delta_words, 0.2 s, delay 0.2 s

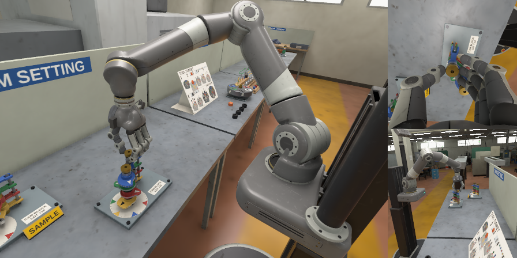R -186 446 592, 0 100 0, 92 0 -39, 31, tips 0 -28 176, 30 26 178, 0 26 178, -30 25 178. Base. Camera 1482, 4 50 87, 100 -9 0

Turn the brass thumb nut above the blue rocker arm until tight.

R left 1 up 1 ccw 8 close 18t500512496i500494498m500494498r500495498
